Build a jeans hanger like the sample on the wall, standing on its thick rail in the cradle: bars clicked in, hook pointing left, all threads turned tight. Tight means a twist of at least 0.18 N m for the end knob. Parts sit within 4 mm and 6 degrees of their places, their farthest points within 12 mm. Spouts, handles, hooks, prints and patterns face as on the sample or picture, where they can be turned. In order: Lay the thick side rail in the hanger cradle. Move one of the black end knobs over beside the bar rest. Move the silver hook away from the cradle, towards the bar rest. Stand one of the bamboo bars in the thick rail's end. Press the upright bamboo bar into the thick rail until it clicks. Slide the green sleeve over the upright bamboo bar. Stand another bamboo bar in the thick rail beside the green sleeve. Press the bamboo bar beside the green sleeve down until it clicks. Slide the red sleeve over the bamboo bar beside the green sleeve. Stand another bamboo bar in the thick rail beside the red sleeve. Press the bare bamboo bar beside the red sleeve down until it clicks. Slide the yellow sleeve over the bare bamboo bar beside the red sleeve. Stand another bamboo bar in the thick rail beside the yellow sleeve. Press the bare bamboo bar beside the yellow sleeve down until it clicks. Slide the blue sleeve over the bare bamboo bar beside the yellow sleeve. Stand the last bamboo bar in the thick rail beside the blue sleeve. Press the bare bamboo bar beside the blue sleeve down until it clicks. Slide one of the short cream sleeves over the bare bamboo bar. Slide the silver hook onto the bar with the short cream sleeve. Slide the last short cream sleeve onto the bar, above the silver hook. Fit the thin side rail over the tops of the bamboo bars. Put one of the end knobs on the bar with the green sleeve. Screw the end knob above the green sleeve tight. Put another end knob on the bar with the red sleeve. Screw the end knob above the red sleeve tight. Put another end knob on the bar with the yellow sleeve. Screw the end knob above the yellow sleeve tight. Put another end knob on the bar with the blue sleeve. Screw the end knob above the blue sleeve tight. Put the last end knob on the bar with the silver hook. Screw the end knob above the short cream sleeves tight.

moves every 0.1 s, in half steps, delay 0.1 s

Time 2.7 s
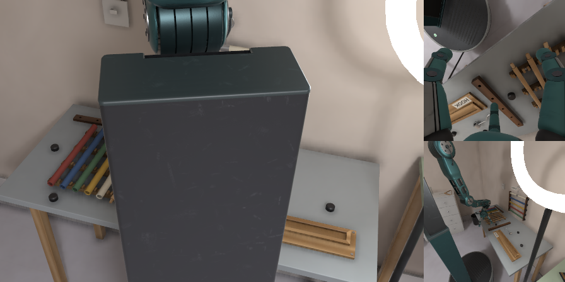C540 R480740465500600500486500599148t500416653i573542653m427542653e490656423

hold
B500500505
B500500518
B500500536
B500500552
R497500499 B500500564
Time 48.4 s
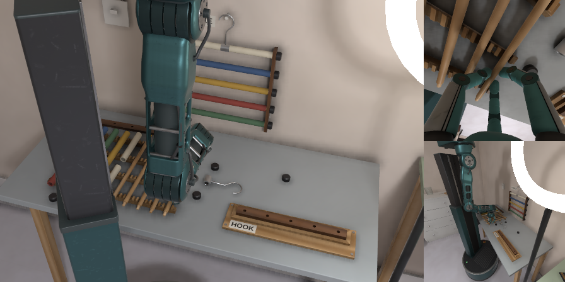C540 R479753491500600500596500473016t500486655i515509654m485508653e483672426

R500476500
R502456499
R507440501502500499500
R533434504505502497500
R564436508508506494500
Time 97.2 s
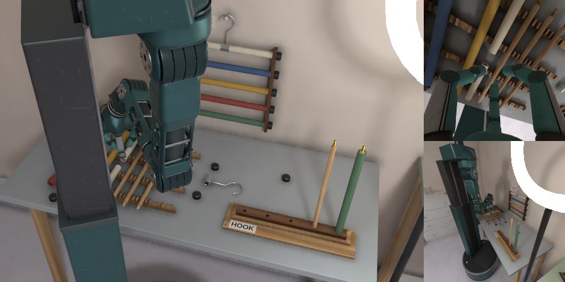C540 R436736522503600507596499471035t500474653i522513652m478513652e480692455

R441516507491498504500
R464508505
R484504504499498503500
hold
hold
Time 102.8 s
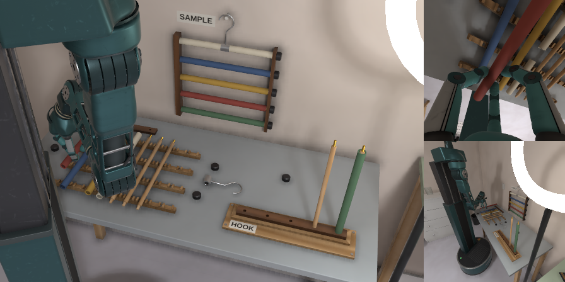C540 R409731514507599508594496467025t500480655i518511654m481511654e450692447

R611468489515512481500
R614470490515512481500
R613472488517514480500
R613472488517514480500
R612472486517514480500
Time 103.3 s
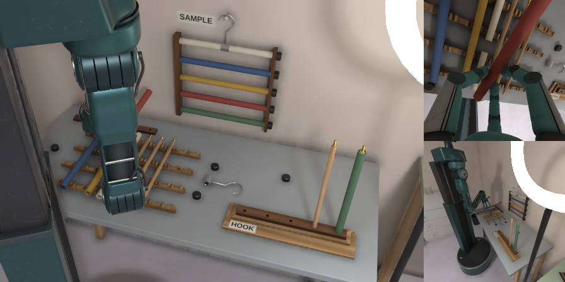C540 R441722512525594522588487454025t500480655i518511654m481511654e458693432

R611472489517514480500
R610472487517514480500
R610472487516512479500
R612472486516514479500
R612472486517514480500
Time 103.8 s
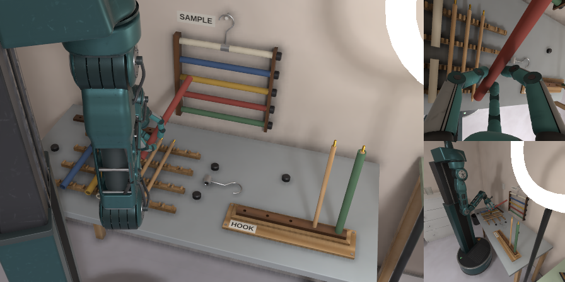C540 R470714509543585531579481442025t500480655i518511654m481511654e457693422

R611470485519514479500
R608468484518514478500
R607466482518516478500
R606466480516516479500
R607462477518516478500
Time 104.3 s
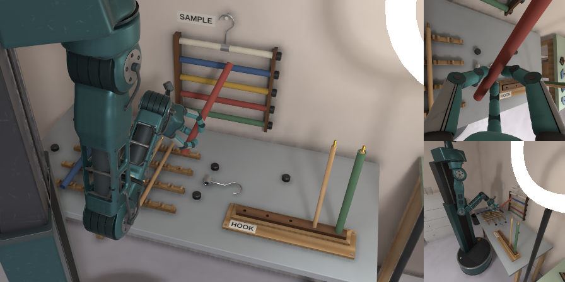C540 R496707505559572536569479430025t500480655i518511654m481511654e451692418

R606458474518516478500
R601454469518516478500
R597450467518516478500
R592446461518516478500
R589444455518516478500
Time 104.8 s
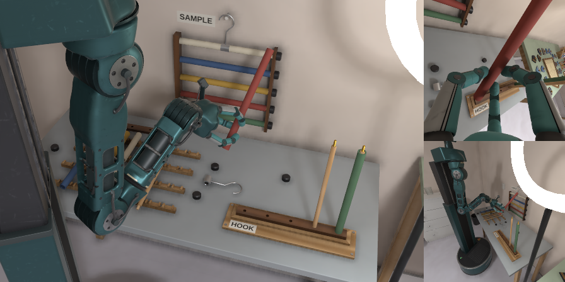C540 R525694498577552537553480418025t500480655i518511654m481511654e447692424

R586440452518516478500
R582438450518516478500
R579436447519516479500
R577434444519514479500
R574434443516514479500
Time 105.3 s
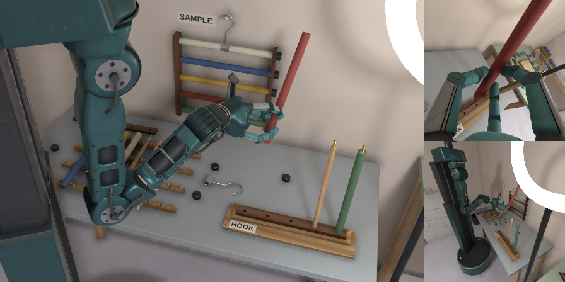C540 R545679486589533533539485409025t500480655i518511654m481511654e450693430

R573436441516516479500
R574438438519516479500
R574444438519516479500
R571456440517514480500
R562474449513514482500
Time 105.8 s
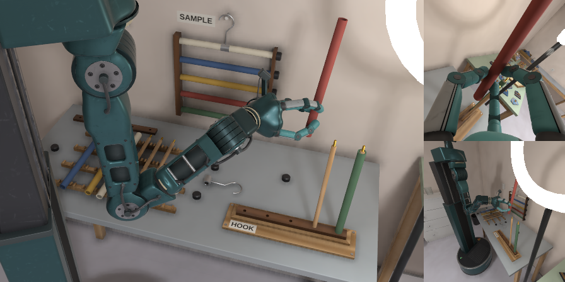C540 R565662471596511525525494403025t500480655i518511654m481511654e461693433

R546490461510510488500
R527502478505506493500
R513504489503504496500
hold
hold
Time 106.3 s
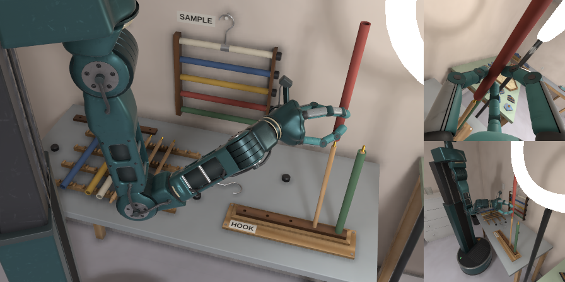C540 R576659462598500517517500402025t500480655i518511654m481511654e465693433

hold
R498500501502500499500
R498504501
R498512501
R500518500
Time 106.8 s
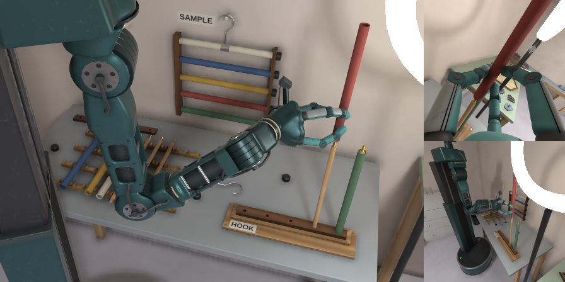C540 R575660462598500517517501402025t500480655i518511654m481511654e464693433

R500524500
R500528500
R500528500
R500522500
R500512500
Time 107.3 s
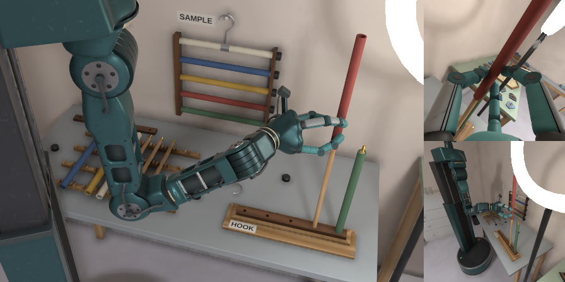C540 R575666462598500517517501402025t500480655i518511654m481511654e461693433

hold
hold
R500512500
R500526500
R500552500
R500572500
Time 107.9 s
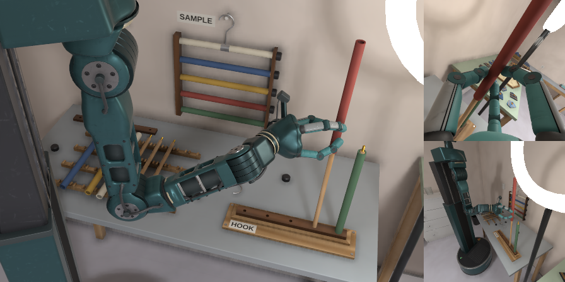C540 R575670462598500517517501402025t500480655i518511654m481511654e460693433

R500596500
R500608500
R500614500
R500614500
R500614500
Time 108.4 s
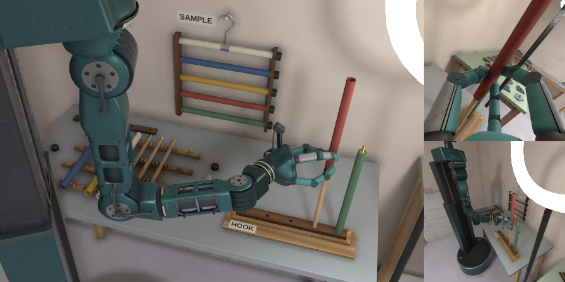C540 R575694462598500517517501402025t500480655i518511654m481511654e456693433

R500614500
R500616500
R500612500
R500600500
R501586502
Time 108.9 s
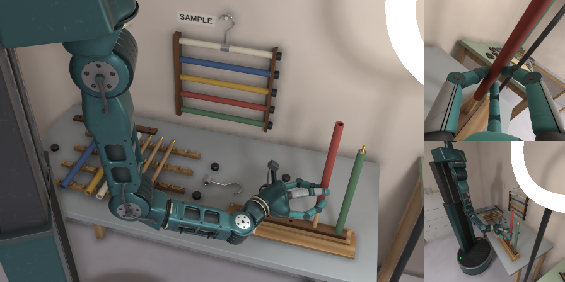C540 R575723462598499517517501402025t500480655i518511654m481511654e463693433

R500562500
R500538500
R498518501
R498506501
hold
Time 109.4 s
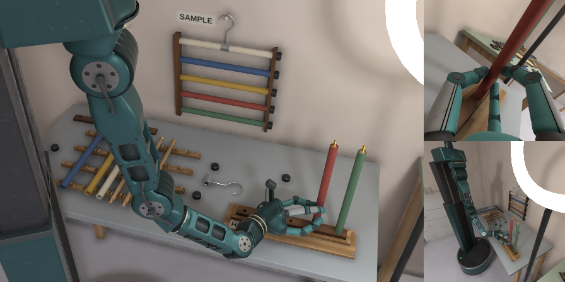C540 R575737462598499517517501402025t500480655i518511654m481511654e474692433

hold
Rt500512495i493496497m507496497
Rt500504498i498499499m502499499
Rt500499500i501500500m499500500
Rt500499500i501501500m499501500
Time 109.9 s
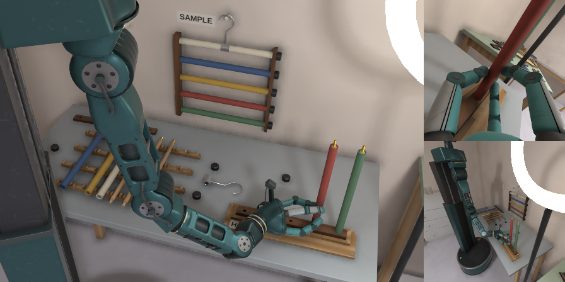C540 R575737462598500517517500402028t500478655i519511654m481511654e473692433

Rt500499500i502501500m498501500
Rt500499500i502501500m498501500
Rt500495499i505503500m495503500
Rt500491498i508505499m492505499
Rt500494498i505503499m495503499
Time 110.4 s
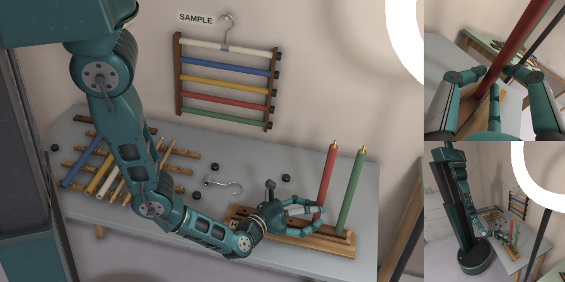C540 R575737462598500517517500402036t500474655i523513654m477513654e473692433

Rt500498499i501501499m499501499
Rt500501499
R490500498
R478500496m501499500
R458500492
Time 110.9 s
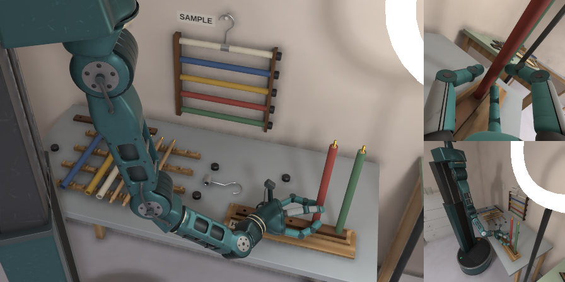C540 R574737462598500517517501402043t500471652i526515653m474515653e473692433

R442498491498496501500
R428492503494488510500
R420482515485478519500
R418480532476466532500
R421482544468458543500
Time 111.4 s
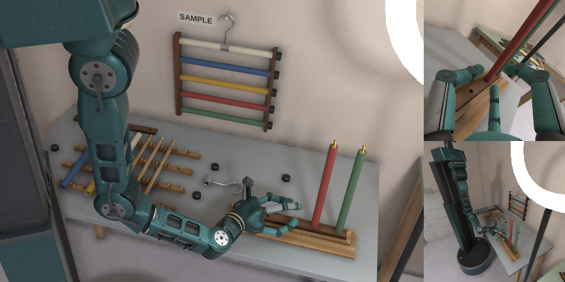C540 R557735463596511528528496404042t500471652i526515653m475515653e454693433

R421488553461454551500
R417492557455454554500
R412494557455456554500
R406492554457462548500
R402492549461468542500
